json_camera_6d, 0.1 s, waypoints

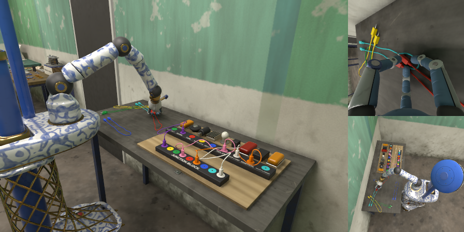R -132 -27 1528, -9 48 88, 12 88 -47, 23, tips 0 -20 146, 17 11 147, -16 10 146. Base. Camera 558, 1 -93 -37
{"arm": {"position": [-0.132, -0.027, 1.528], "rotation": [0.989, -0.064, 0.132, 0.119, 0.877, -0.466], "gripper": 0.023, "thumb": [0.000, -0.020, 0.146], "index": [0.017, 0.011, 0.147], "middle": [-0.016, 0.010, 0.146]}, "base": [0.000, 0.000, 0.000]}

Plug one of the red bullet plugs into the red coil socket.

{"arm": {"position": [-0.133, -0.027, 1.540], "rotation": [0.987, -0.070, 0.143, 0.129, 0.878, -0.461], "gripper": 0.028, "thumb": [0.000, -0.021, 0.147], "index": [0.015, 0.013, 0.147], "middle": [-0.022, 0.015, 0.149]}, "base": [0.000, 0.001, 0.000]}
